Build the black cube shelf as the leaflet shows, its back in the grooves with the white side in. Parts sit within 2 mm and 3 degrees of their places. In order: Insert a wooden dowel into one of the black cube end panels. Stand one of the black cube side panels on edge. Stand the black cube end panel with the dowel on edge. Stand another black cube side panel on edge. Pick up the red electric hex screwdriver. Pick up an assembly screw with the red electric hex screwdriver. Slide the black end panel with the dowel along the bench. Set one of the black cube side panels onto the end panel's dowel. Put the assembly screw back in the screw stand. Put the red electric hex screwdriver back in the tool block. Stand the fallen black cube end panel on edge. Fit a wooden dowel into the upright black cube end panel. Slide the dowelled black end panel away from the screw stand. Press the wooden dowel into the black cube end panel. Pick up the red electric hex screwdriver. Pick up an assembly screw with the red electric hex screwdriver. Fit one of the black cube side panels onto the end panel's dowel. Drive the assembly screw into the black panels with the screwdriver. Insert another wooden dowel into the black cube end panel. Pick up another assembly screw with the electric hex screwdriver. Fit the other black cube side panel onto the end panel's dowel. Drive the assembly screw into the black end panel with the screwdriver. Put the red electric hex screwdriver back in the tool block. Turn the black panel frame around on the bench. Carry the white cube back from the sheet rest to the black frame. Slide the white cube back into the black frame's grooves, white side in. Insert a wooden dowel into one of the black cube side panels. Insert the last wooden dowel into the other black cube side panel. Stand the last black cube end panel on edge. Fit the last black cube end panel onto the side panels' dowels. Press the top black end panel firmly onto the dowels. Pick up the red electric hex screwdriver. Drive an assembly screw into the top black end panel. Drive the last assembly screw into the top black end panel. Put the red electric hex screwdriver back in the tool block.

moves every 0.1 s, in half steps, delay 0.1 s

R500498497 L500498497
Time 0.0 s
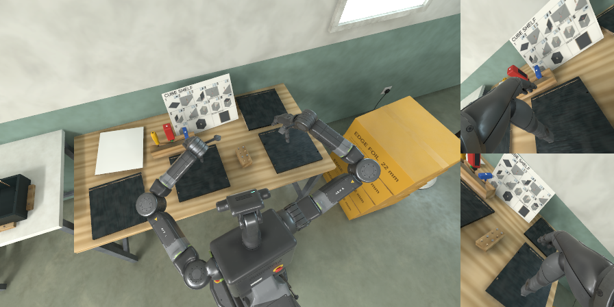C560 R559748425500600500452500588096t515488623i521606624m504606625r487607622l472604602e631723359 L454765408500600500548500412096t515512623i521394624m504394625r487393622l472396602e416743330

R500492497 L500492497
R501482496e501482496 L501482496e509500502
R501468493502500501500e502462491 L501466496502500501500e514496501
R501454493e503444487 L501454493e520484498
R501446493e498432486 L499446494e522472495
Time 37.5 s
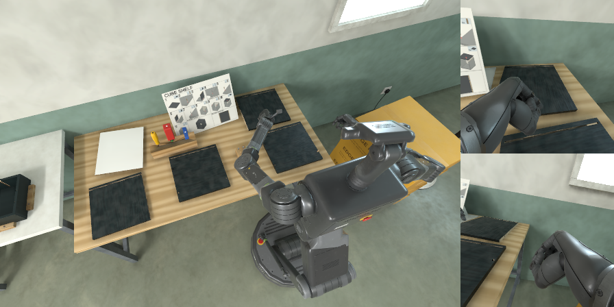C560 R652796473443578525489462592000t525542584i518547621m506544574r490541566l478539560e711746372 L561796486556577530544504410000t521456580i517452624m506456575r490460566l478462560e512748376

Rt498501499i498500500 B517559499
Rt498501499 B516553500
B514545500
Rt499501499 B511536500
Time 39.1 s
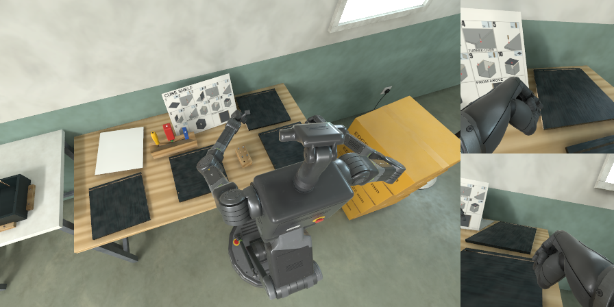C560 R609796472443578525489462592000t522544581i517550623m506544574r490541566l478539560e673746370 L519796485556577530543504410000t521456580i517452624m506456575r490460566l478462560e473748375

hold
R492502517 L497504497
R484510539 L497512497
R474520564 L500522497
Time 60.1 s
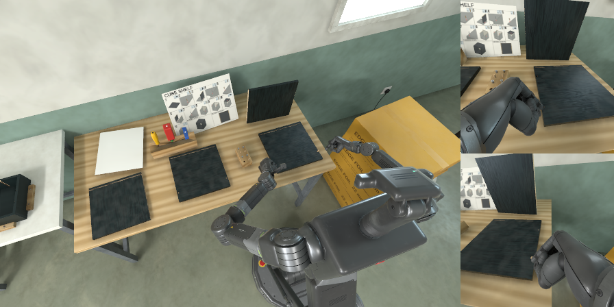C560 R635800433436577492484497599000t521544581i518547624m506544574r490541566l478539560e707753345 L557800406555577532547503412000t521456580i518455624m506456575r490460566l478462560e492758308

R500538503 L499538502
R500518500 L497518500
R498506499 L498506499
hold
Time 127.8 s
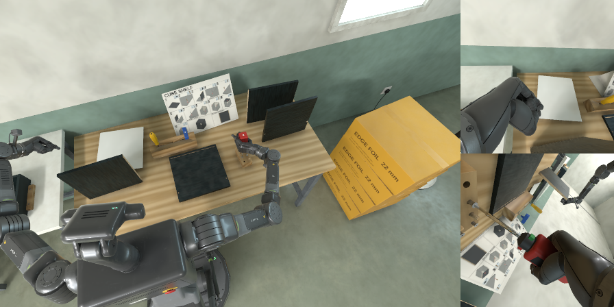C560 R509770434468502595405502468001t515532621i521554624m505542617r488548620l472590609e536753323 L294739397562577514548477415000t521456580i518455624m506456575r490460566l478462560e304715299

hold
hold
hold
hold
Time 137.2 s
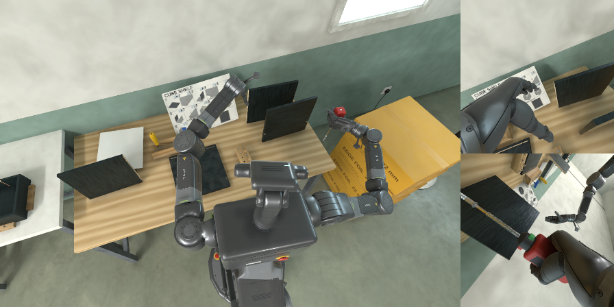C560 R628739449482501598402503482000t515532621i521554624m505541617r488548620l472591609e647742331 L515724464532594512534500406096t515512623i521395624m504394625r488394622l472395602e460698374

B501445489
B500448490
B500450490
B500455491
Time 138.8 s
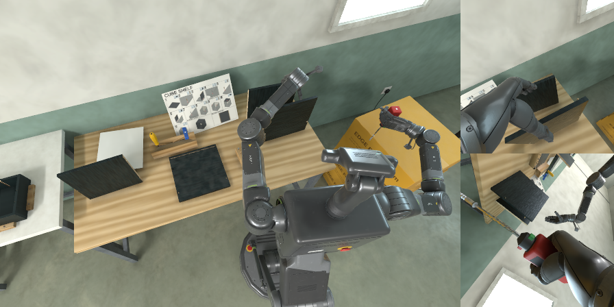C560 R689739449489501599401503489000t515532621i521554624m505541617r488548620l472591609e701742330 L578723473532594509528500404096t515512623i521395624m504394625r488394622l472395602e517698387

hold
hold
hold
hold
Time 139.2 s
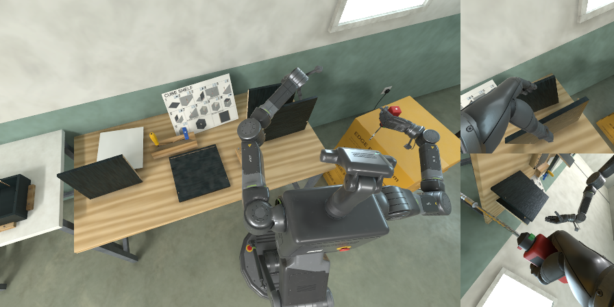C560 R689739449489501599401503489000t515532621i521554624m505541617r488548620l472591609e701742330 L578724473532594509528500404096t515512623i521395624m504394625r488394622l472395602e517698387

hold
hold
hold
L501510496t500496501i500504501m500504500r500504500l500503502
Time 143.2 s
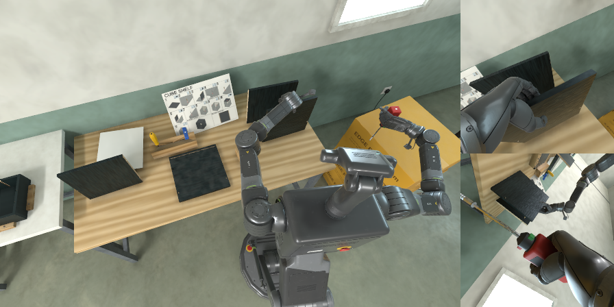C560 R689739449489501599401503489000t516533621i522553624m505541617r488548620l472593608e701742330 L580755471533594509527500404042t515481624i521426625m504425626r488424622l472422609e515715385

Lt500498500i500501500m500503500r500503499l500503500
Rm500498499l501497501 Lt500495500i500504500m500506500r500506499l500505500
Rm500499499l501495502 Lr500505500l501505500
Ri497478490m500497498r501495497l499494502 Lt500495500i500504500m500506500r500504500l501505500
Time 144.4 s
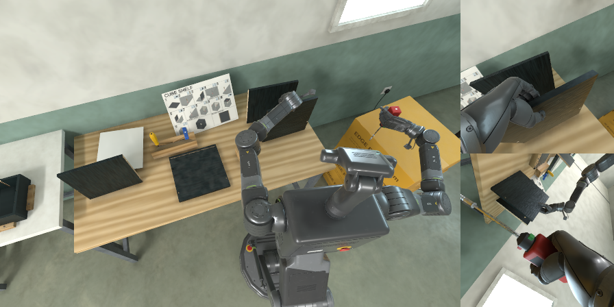C560 R689739449489501599401503489000t515532621i522554624m505541616r488548619l472591609e701742330 L580755471533594509527500404015t515469625i521437625m504441626r488439622l472438609e515715385

Rm500498499l500501499 Lt500500499i500504500m500500499r500505500l500505500
Li500504500r500505500l500505500
Li500505500r499500500l500504500
Lt501492499i500503499m500501500r500501499l501500500
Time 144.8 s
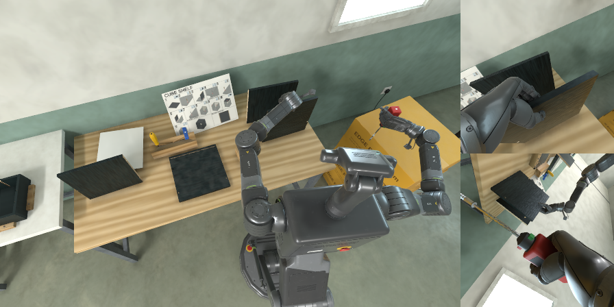C560 R689739449489501599401503489000t516532621i522554624m505541617r488548619l472590609e701742330 L580755472533594509527500404014t515470624i521442625m504442625r488445622l472444609e515715385

Rr500498499l500503499 Lt503473490i499511495m500506497r500504499
Lt505458479i498520490m501510495r501505498
Lt506455474i498524487m501512494r501507497
Ri498478489m500499499l501503499 Lt506455474i495525487m501513494r501508496
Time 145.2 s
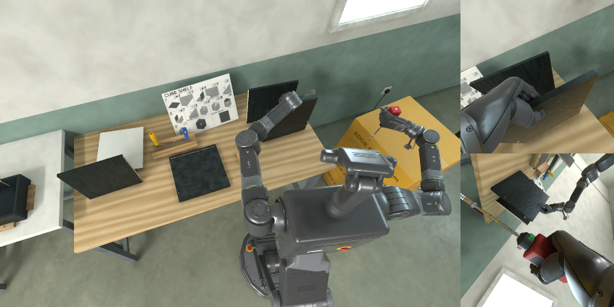C560 R689739449489501599401503489000t516533621i522554624m505541617r488548619l472592608e701742330 L580755472533594509527500404009t516467624i524443625m504443624r487444622l473445609e515715385

Lr501507497l500502500
Li496526487
Rt502532487i499479491r500498500l500503499
Lr501508497l501503499
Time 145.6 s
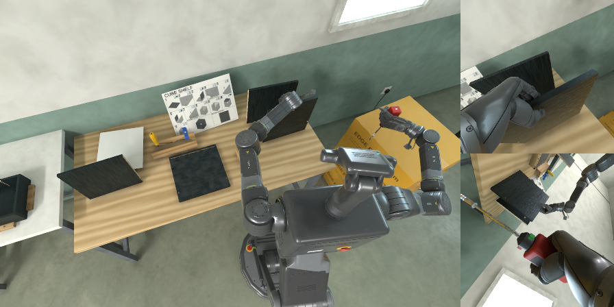C560 R689739449489501599401503489000t515533621i520553623m505541617r488548619l473595607e701742330 L580755472533594509526500404009t516467624i522443625m506443624r487445622l472445610e515715385

Rl500503499 L498492496
Ri499477489m500499500r501496498l500504498 L498480496
L497466497
L498450499
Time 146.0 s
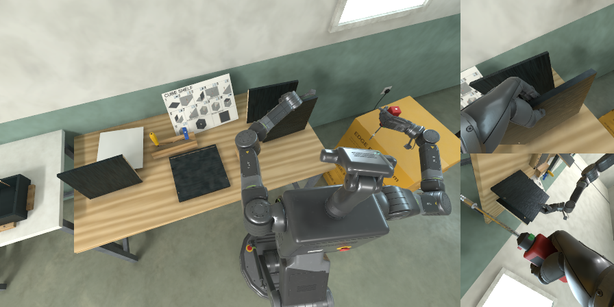C560 R689739449489501599401503489000t515533621i520554624m505542617r488549620l472598606e701742330 L580755471533594509526500403009t516466624i521442625m505444624r487445622l473447609e515715385

L498450496500500500500
Rt503531487i499479490r500498499l500502499 L498460496t503457474i498528485
hold
hold
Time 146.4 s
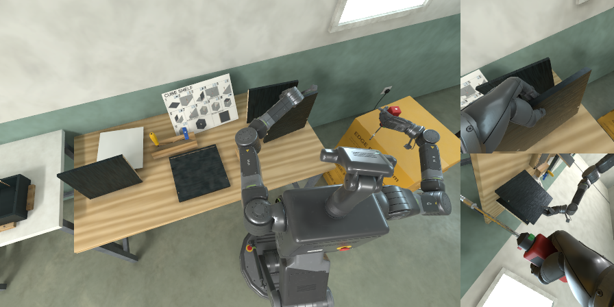C560 R689739449489501599401503489000t515533621i521554624m505542617r488549620l472600605e701742330 L580748472533594509526500404008t517466624i521442626m505444624r487447621l473448609e515712386

Ri499480491m500498498l500502499
hold
hold
Rm500498499l500502499
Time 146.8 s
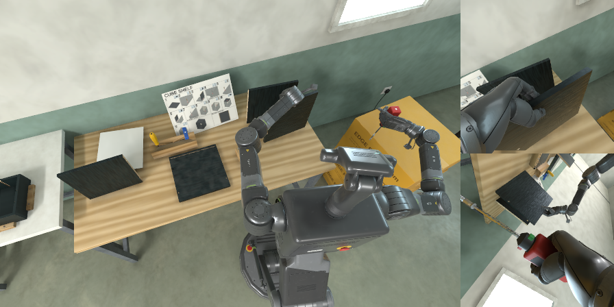C560 R689739450489501599401503489000t515534621i521553624m505542617r488549620l472602603e701742330 L580747472533594509526500404008t517466624i522442626m505444625r487447621l473448609e515712386

Rt503532487i498478490m500496497r501495498l500498501
hold
L497492495
L501492480
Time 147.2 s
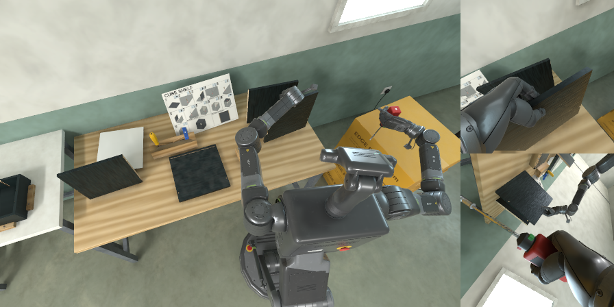C560 R689739449489501599401503489000t515533621i522554624m505541616r488549620l472601604e701742330 L580747472533594509526500404008t517466624i522442626m505444625r487447621l473448609e515712386

L506492461500502500500t502457474m499512494r501507497l499499500
L512494438501504498500
L517496419501506498500e465514495
L521496407e462510493
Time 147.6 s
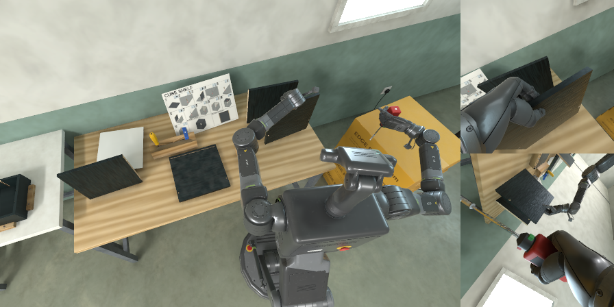C560 R689739450489501599401503489000t515533621i522554624m505541616r488549620l472601604e701742330 L582747466533594509525500403008t516466624i522442626m503444625r487447622l473448609e511713385

L523496405502506501500e469506493
L523496405502506501500e477508494
L521496407500506500500e484512495
L521496407501506498500e488512496
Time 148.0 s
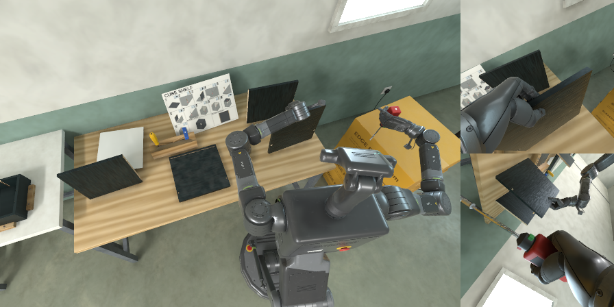C560 R689739449489501599401503489000t515533621i522554624m505541616r488549620l472601604e701742330 L586748451533594509522502403008t516466624i521442626m503444625r487447622l472447609e505716384

L521498407t502457474r502508496l501501500e495512496
L521496407503506500500e500510497
Ri497477489l500501500 L521498407502506501500e506508499
L518496417e507506501
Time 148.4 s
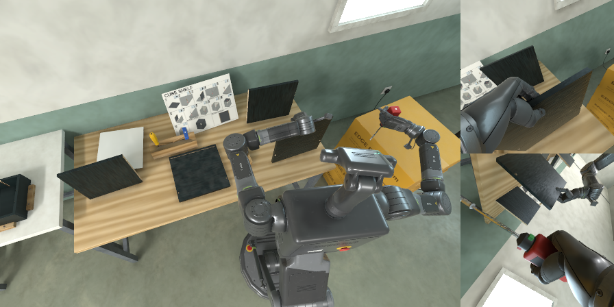C560 R689739449489501599401503489000t515533621i522554624m505541616r488549620l472601604e701742330 L591749431534594510519503402008t516466624i521442626m503444625r488447622l473448609e502719383

Rl500499500 L516496433500504500500e512504502
L508494458t501457475i498528485r501507497e509502502
Rt504532487m500497499l499500500 Le504502501
Rm500497498l498500500
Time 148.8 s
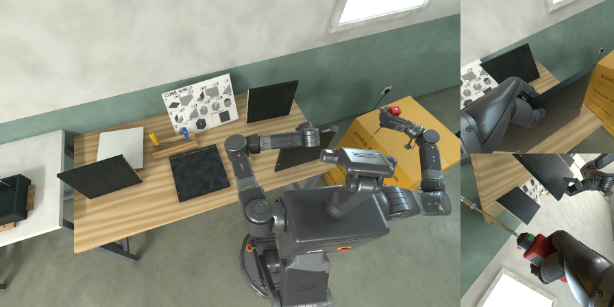C560 R689739449489501599401503489000t515533621i521554624m505541616r488548619l472598605e701742330 L594749418534594509516504401008t516466624i521442626m503444625r488447621l473448609e503720383

hold
hold
hold
hold
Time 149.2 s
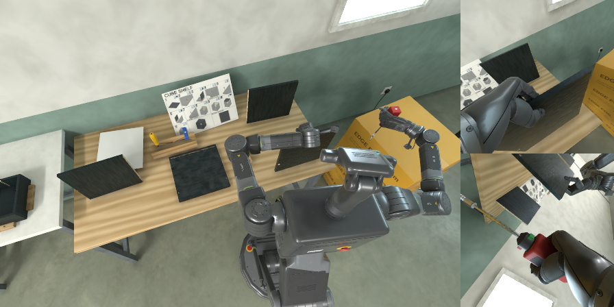C560 R689739450489501599401503489000t516533621i521554624m505541616r488548619l471596607e701742330 L594750418534594509516504401008t516466624i521442626m503444625r488446622l473448609e503720383

Rm500498499l501502499 L498492496
hold
hold
Rt503532486r501497499l500503498 L497500497
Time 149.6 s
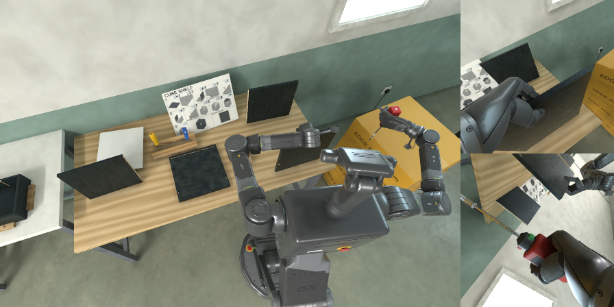C560 R689739449489501599401503489000t516533621i521554624m505541617r488548619l472596606e701742330 L595749418534594509516504401008t516466624i521442626m503444625r488446622l473448609e504720383

L498506496
L498514496503500500500
L500514497
Rt503531487m500499499r500497499l499504498 L500512497
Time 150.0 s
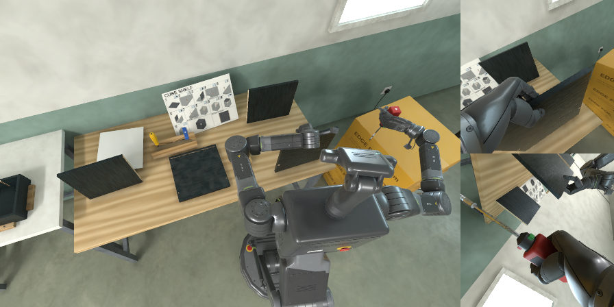C560 R689739449489501599401503489000t516533621i521554624m505541617r488548620l473597606e701742330 L595752418534594510516504401008t516466624i521442626m503444625r488446622l473448609e504722382

L498506496
L498500496
Rm500499500l500505498
Lt500457475i499529485
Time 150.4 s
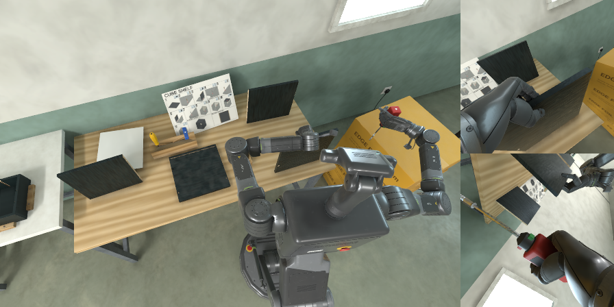C560 R689739449489501599401503489000t516533621i521554624m505541617r488549620l472598605e701742330 L595754418534593510516505401008t516466624i521442626m503444625r488446622l473448609e504723382

Rl500506497
Rt502532486m500497497r501495498l499500500
hold
Rl500497502
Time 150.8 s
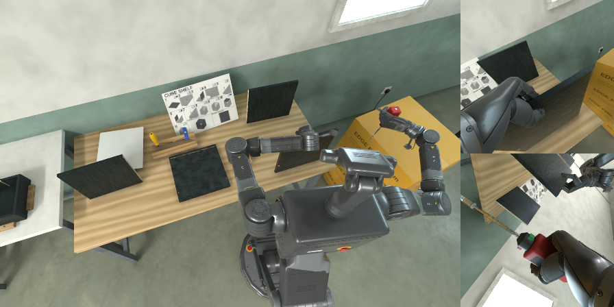C560 R689739449489501599401503489000t515534621i521554624m505542617r488549620l472603603e701742330 L595754418534594510516505401008t515466624i520442626m503444625r488446622l473448609e504723382

Rt503531487m500498499l499500500
hold
Rl500503498
Rt503532486m500497498l501500500 L497500497t498474489i500517493m501507497r500504498
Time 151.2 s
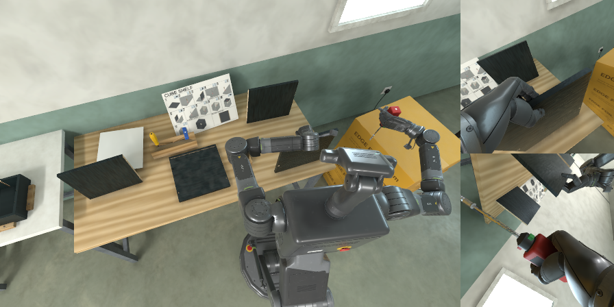C560 R689739449489501599401503489000t515534621i521554624m505541617r488549620l471600605e701742330 L595754418534594510516505401008t515466624i520442626m503444625r488446622l473448609e504723382

Rl501501500 Lt500497500i500502500m500501500r500501500
Lt500501500i499499500m500499500r500499500l500499500
Rl500498501 Li499498500m500498500r500498500l500498500
Rm500498499l499500500 Lt499501499i500498499m500498499r500497500l500497500
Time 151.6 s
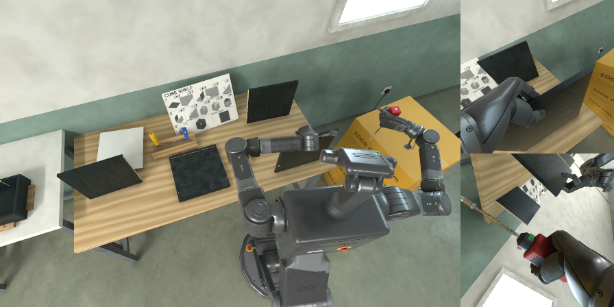C560 R689739449489501599401503489000t515534621i521554624m505541617r488549620l472601604e701742330 L595754418534593511516505401012t516468625i521441626m503443625r487446622l473448609e504724382

Lt499501499i500498499m500497499r500497500l500497500
L497498497t499506499i500493499m500492500r501490500l500489500
Lt499511500i500488500m500487501r501488500l499482501e503492503
Lt500510501i500489500m501488501r500485500
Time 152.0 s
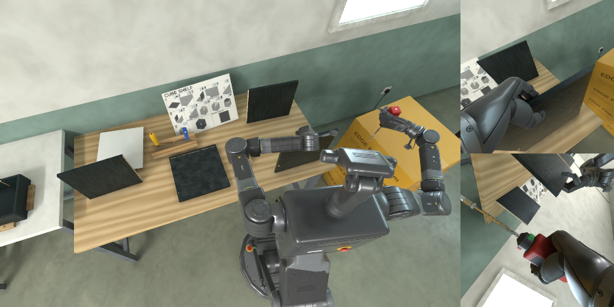C560 R689739449489501599401503489000t515534621i521554624m505541617r488549620l472599605e701742331 L595755418534594510516505401018t515471623i520437625m503439624r488441622l473442609e504724382

Ll500489500
Lm501497500l500494500
hold
Li501500500m500499500
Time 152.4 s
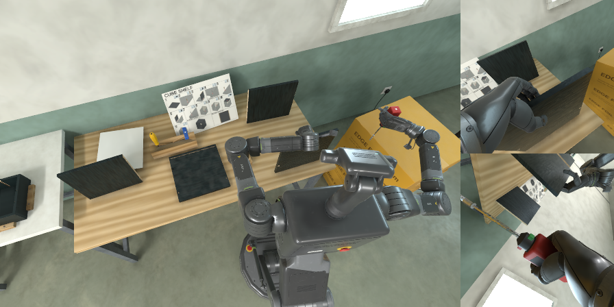C560 R689739449489501599401503489000t515534621i521554624m505541617r488549620l471600605e701742331 L595755418534594510516505401039t515481624i520426625m504427625r488426622l472426609e503723382

Rt503531487r501496498l500503499
hold
Rm500499499l500504498
Rt503532486m500497498r500496498l501500500
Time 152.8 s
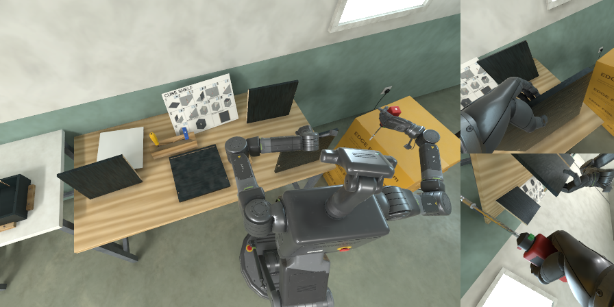C560 R689739449489501599401503489000t515534621i521554624m505541617r489549620l471602604e701742331 L595755418534594510516505401040t515481624i521426625m504426625r488426622l472424610e503723382

hold
hold
Rl500498501
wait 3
L497474497t500501500i500498500m500498500r500498500l500498500
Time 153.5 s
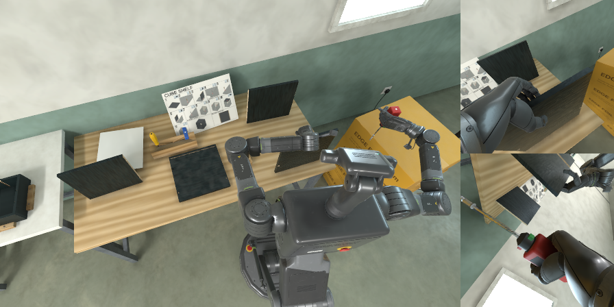C560 R689739449489501599401503489000t515534621i521554624m505541617r488548619l472600604e701742331 L595755418534594510516505401040t515481624i521426625m504426625r488426622l472424610e504723382

L496450499t500503500i500496500m500496500r500496500l500496500
L492418507501500498500m500497500
L486408517500500497500e497450510
L468418543501498493500
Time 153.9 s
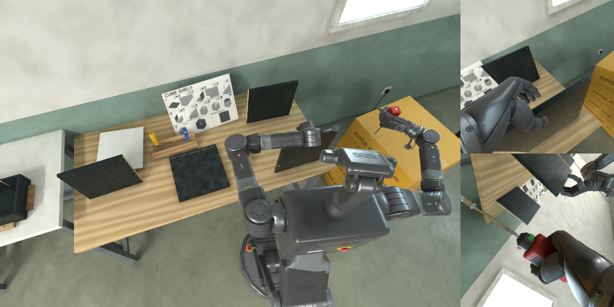C560 R689739449489501599401503489000t515534621i521554624m505541617r488548619l472600604e701742331 L595747418534593510516505401046t515483624i521423625m504423625r488422622l472420610e504719383

L452442566502498488500
L438464583501498486500
L433472590500500484500
L433478590500500484500e457500486
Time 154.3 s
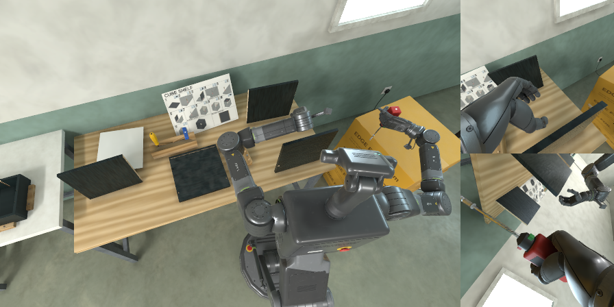C560 R689739449489501599401503489000t515534621i521554624m505541617r488548619l472600604e701742330 L586734432541591511517504402047t515484624i521422625m504422625r488422622l472420610e497714382

L434478591501498483500e466498488
L436476589503498484500e476500491
L436476589503498484500e482498493
Ri498476488 L436478589501498486500
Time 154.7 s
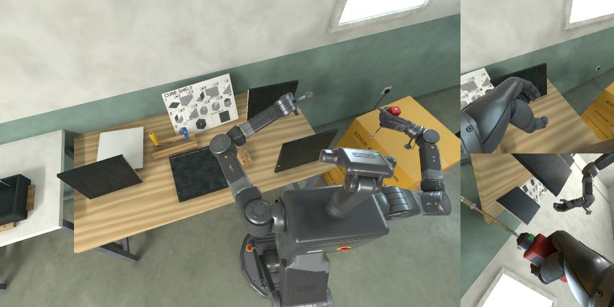C560 R689739449489501599401503489000t515534621i521554624m505541617r488548619l472600604e701742331 L574730450550586511518502402047t515484624i521422625m504422625r488422622l472420610e490714380

L436478589501498483500
L436476589501498483500
L438478586503498484500
L448480571502498488500
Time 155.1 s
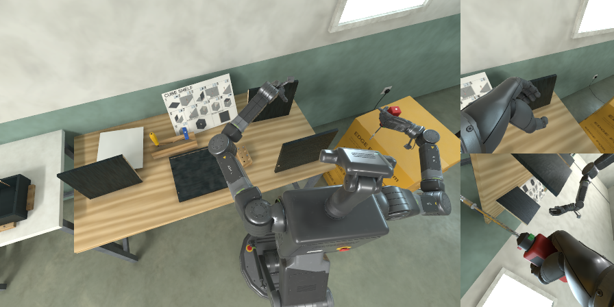C560 R689739449489501599401503489000t515534621i521553623m505541617r488548619l472600604e701742330 L562726468559580512519500402047t515484624i521422625m504422625r488422622l472420610e489713380

L461486551502498491500
L479490526
hold
hold
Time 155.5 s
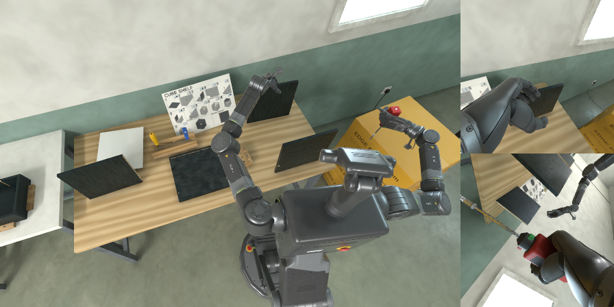C560 R689739449489501599401503489000t515534621i521553623m505541617r488548619l472600604e701742330 L556723477563577513520500402047t515484624i521422625m504422625r488422622l472420610e492712381

hold
hold
hold
B501500500
B508500499
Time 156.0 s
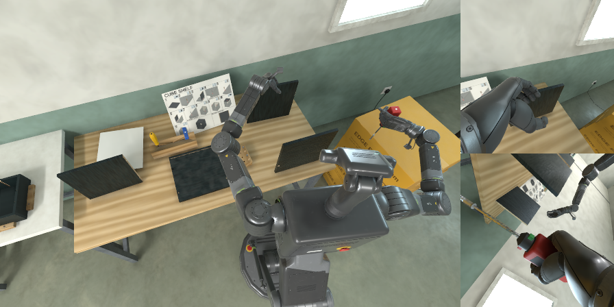C560 R689739449489501599401503489000t515534621i521553623m505541617r488548619l472600604e701742330 L556723477563577513520500402047t515484624i521422625m504422625r488422622l472420610e492712381

B521499498
B535499497
B545499496
B549499496
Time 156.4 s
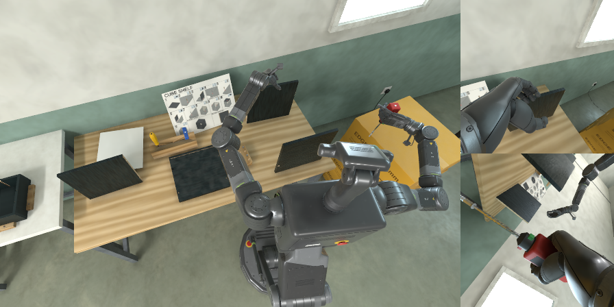C560 R689738457490500599401503490000t515534621i521553623m505541617r488548619l472600604e700742337 L556722485563577513519501402047t515484624i521422625m504422625r488422622l472420610e492712389

B548498496
B539498496
B525499497
hold
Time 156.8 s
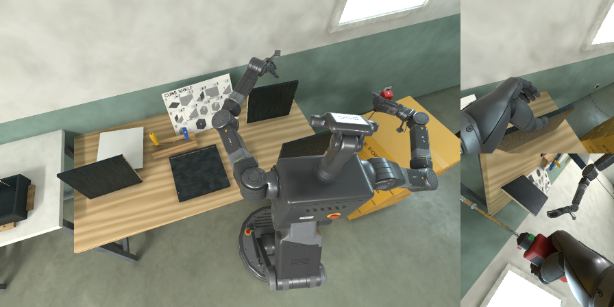C560 R690740477491501600400503491000t515534621i521553623m505541617r488548619l472600604e699742355 L557724507563577511518500402047t515484624i521422625m504422625r488422622l472420610e491712409

L495488483501500498500
L494492488
hold
hold
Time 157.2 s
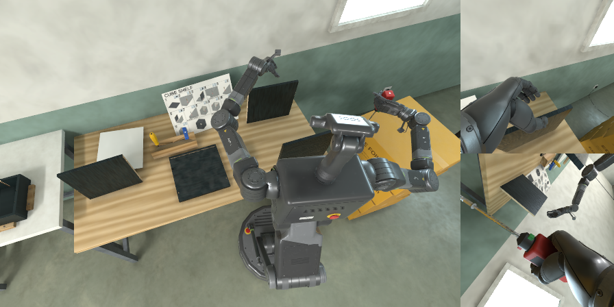C560 R690738474491500600400503491000t515534621i521553623m505541617r488548619l472600604e699742356 L557722504563577512518501402047t515484624i521422625m504422625r488422622l472420610e490712411

hold
hold
hold
hold
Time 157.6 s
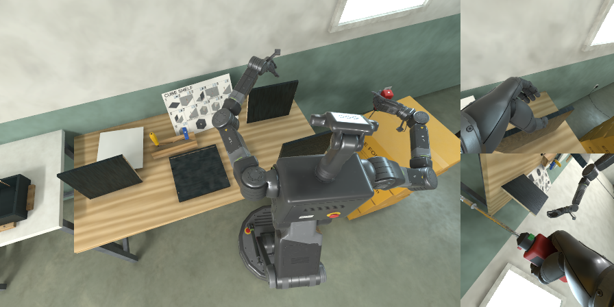C560 R690739477491501600400503491000t515534621i521553623m505541617r488548619l472600604e699742357 L557724507563577511518500402047t515484624i521422625m504422625r488422622l472420610e491712411

hold
hold
L498512499
L500526497
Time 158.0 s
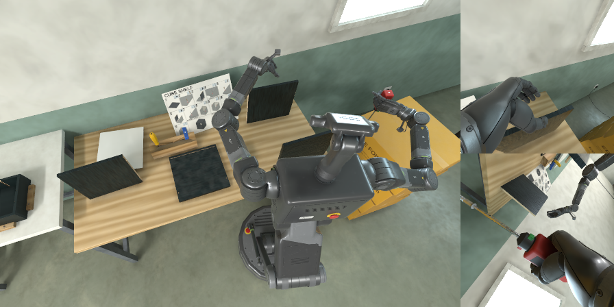C560 R690739476491501600400503491000t515534621i521553623m505541617r488548619l472600604e699742357 L557723506563577512518500402047t515484624i521422625m504422625r488422622l472420610e491712411

L498544496
Rm500496497r501497499 L498552496
L498550496
L498536496
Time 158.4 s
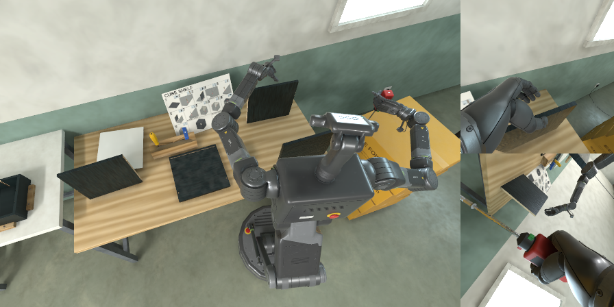C560 R690739476491501600400503491000t515534621i521553623m505541616r488548619l472600604e699742357 L557732506563577511518500402047t515484624i521422625m504422625r488422622l472420610e491716410

L497518497
hold
hold
L498498496500502500500
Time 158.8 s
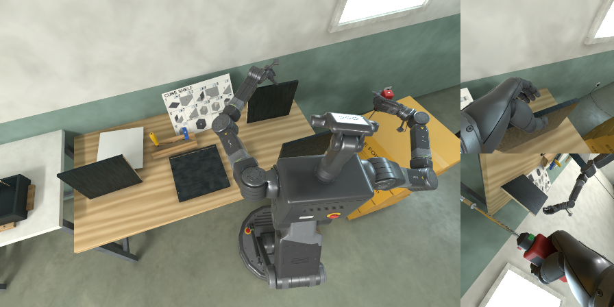C560 R690739476491501600400503491000t515534621i521553623m505541616r489549620l472600604e699742357 L557736506563577512518500402047t515484624i521422625m504422625r488422622l472420610e491719410

hold
hold
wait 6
L497510497t500498500r500503500l500503500
L497526497t500492499i500503500m500502500
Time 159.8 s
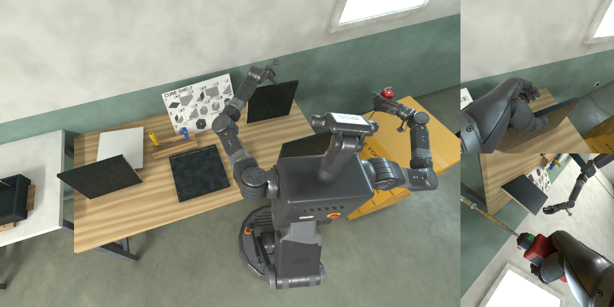C560 R690739476491501600400503491000t515534621i521553623m505541616r489549620l472600604e699742357 L557736506563577511517500401047t515484624i521422625m504422625r488422622l472420610e491719410

L498548496500498500500t500498500i500502500r500502500l500500499
L498558496t500495500i500502500l500500499
L498562496t500503500m500501500
L497554497l500501500
